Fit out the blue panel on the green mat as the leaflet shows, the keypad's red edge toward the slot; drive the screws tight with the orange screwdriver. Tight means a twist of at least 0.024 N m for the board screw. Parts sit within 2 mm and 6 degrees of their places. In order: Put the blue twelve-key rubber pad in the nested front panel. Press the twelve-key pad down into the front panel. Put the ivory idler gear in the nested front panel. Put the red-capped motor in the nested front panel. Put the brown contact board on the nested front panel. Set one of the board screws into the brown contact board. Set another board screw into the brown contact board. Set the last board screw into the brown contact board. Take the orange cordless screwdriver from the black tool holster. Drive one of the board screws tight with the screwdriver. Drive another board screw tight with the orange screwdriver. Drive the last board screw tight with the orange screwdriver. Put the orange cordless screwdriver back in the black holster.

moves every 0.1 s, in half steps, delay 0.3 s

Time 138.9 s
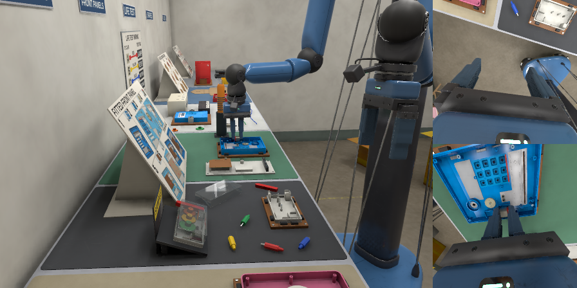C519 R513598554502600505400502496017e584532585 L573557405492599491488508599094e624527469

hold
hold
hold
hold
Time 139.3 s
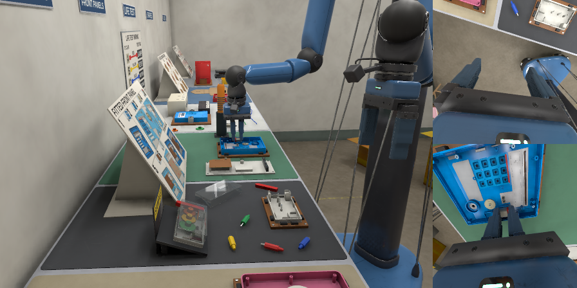C519 R513599554502600506400502496017e584532585 L573557405492599491488508599094e624527469

R502500501500498500510
R500500500500498500506
R500500500
hold
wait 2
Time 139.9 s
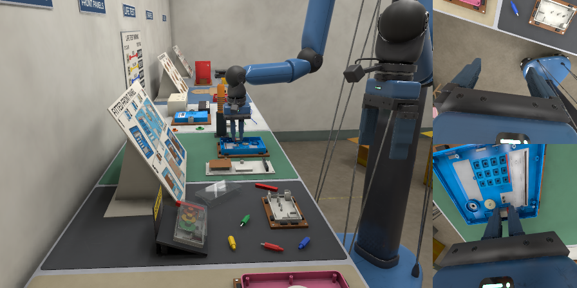C519 R513599554502600506400502495018e584532585 L573557405492599491488508599094e624527469

hold
hold
hold
hold
hold
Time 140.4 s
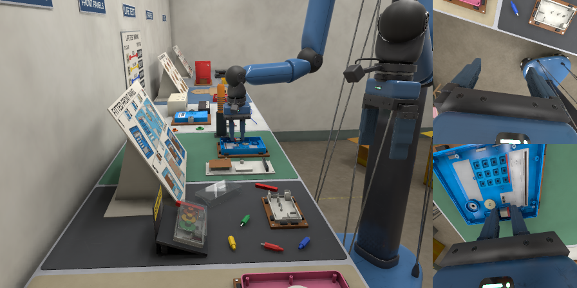C519 R513599554502600506400502495025e584532585 L573557405492599491488508599094e624527469

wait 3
R498482495498502499540
R498468487494502499540
R492474473488500501540
R487486457482500499540
R481492435475500500540
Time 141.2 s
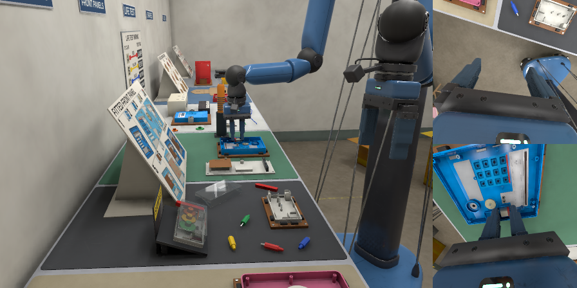C519 R513598553503600505400503496023e584532585 L573557405492599491488508599094e624527469

R477494421468502501533
R474494409462502500500
R468492399459502500500
R468490394456502501500
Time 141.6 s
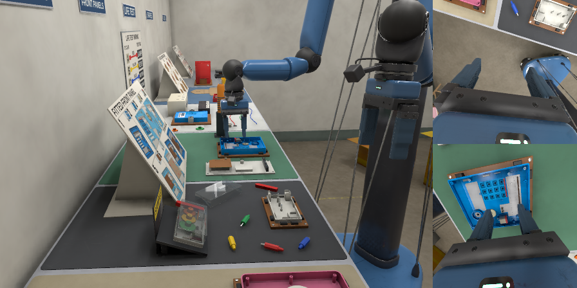C519 R510594544502600492400502496059e581531583 L573557405492599491488508599094e624527469

R470488395456502501500
R473488403459502500500
R474490413463502501500
R478494431470500500500
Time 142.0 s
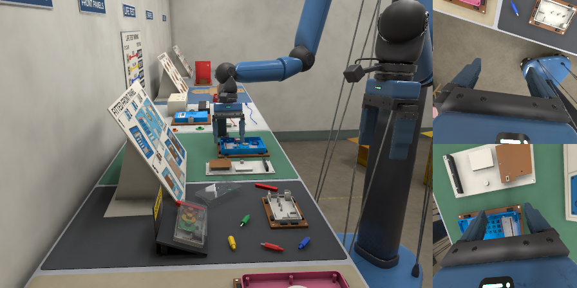C519 R504593522502593463400501497078e574529580 L573557405492599491488508599094e624527469

R483498448477500501500
R488508464484502500500
R494518478488500501500
R499514490
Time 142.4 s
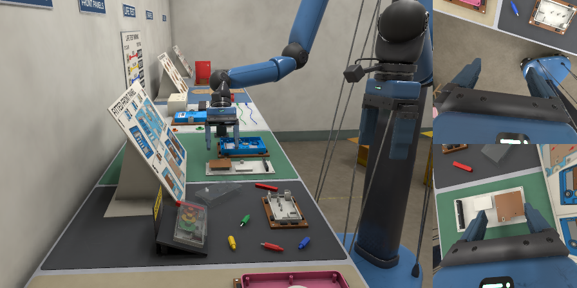C519 R499591503502580440400501498078e567527575 L573557405492599491488508599094e624527469

hold
hold
hold
hold
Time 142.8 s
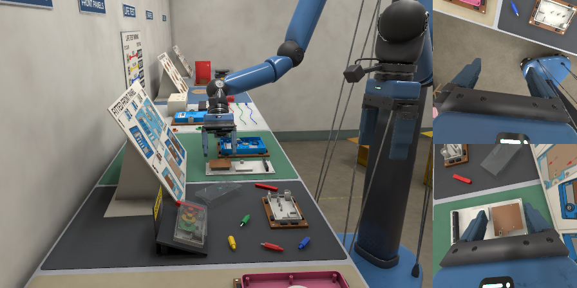C519 R497593498502574433400500498078e563525573 L573558405492599491488508599094e624527469

R501514503
R501526503503500499500
R500526500
R500518500
R500508500
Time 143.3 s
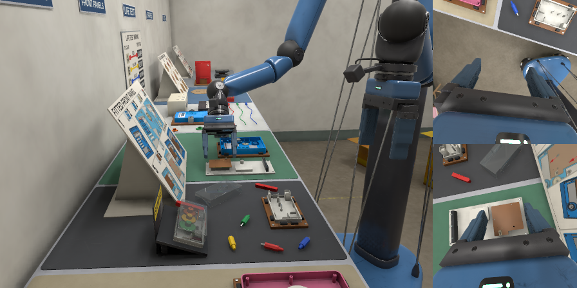C519 R497596498502574433400500498078e563525573 L573557405492599491488508599094e624527469

hold
hold
R502500501500500500487
hold
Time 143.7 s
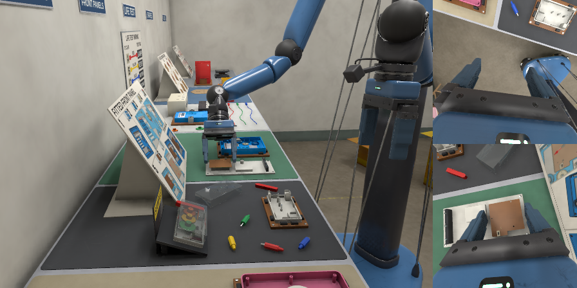C519 R497599498502575434400500498078e561524572 L573557405492599491488508599094e624527469

R500500500
hold
hold
hold
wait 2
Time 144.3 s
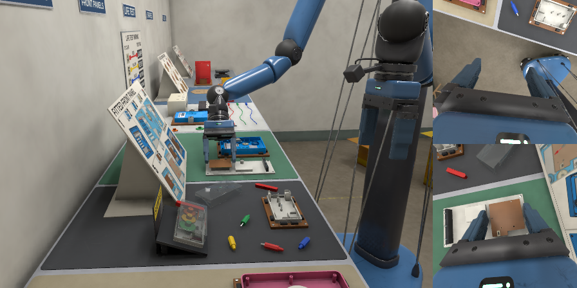C519 R497599498502575434400501498069e561524572 L573558405492599491488508599094e624527469

R501480503
R503464506
R510468519
R519482533
R526492548
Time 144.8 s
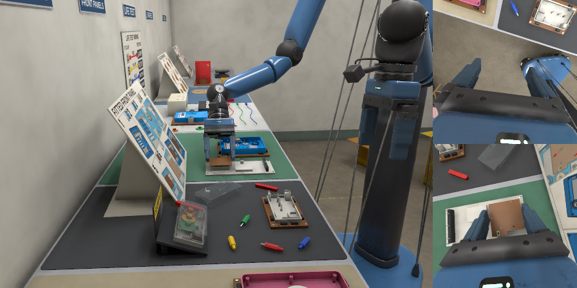C519 R497596498502575434400500498068e562524572 L573558405492599491488508599094e624527469

R532498563
R541500576
R545500586
R547500585
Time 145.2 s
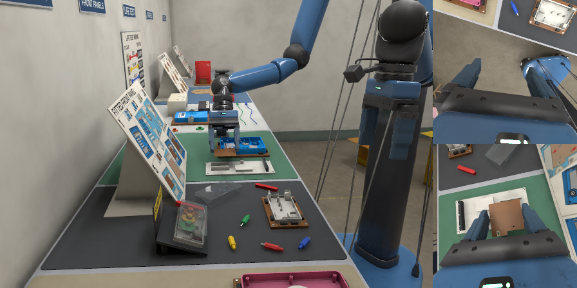C519 R502593507502575434400500498068e569528578 L573558405492599491488508599094e624527469

R544502578
R536506565
R527514551
R515524531
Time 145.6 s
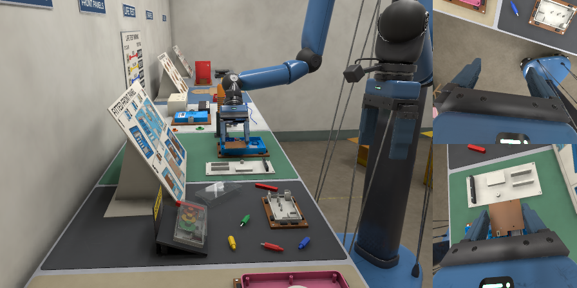C519 R511593525502575434400500498068e583532586 L573557405492599491488508599094e624527469

R506530515500500500500
R502522505
R500508500
hold
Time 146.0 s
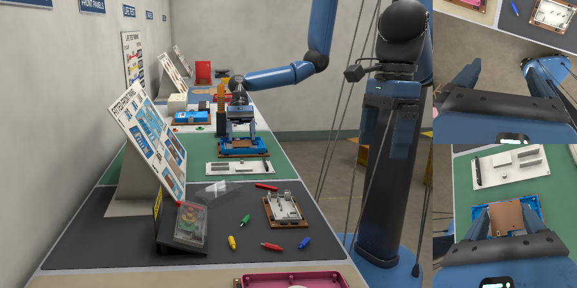C519 R516596535502575433400500498068e591532589 L573557405492599491488508599094e624527469

hold
hold
R500502500
R500506500
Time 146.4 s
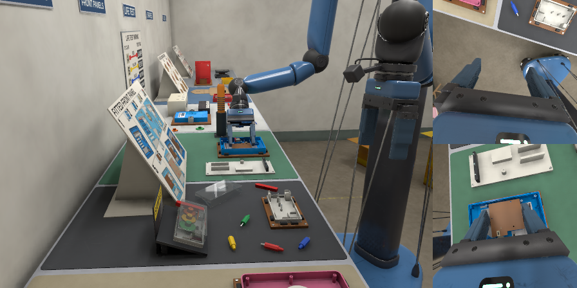C519 R516598535502575433400500498068e591532589 L573557405492599491488508599094e624527469

R500508500
R500506500499500502500
hold
hold
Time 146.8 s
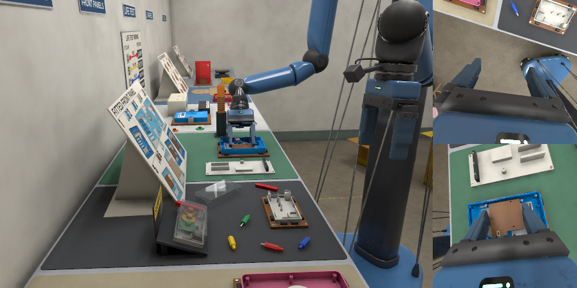C519 R516599535502575433400500498068e590532589 L573557405492599491488508599094e624527469

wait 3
R500500500500500500510
R500500500500500500505
hold
hold
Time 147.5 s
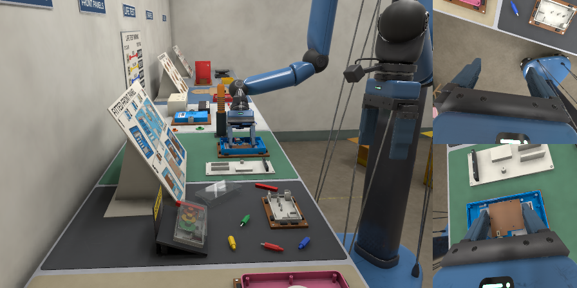C519 R516600535501574433400500498068e591532589 L573557405492599491488508599094e624527469

hold
hold
hold
hold
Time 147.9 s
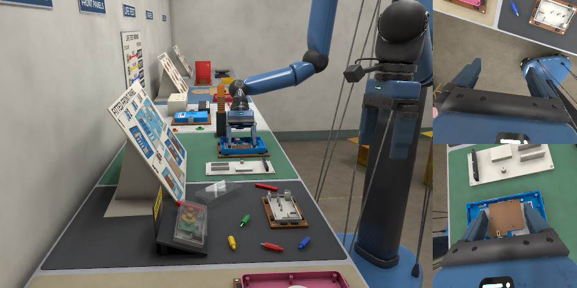C519 R516600535501574433400500498073e590532589 L573557405492599491488508599094e624527469

R500480500
R501462498501500498460
R507464488507500499460
R512478474513500500460
R517492459520500502500
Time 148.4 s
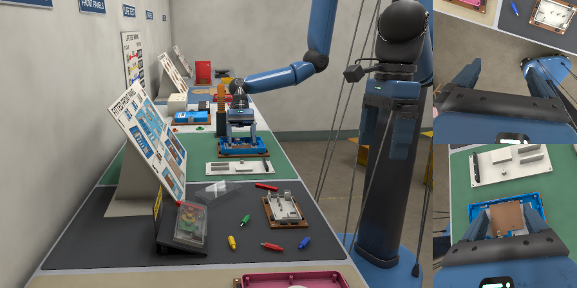C519 R516597535501574433400500498073e591532589 L573557405492599491488508599094e624527469

R521500448527500501460
R526504435534500500467
R530504423541498500500
R536504417545498501500
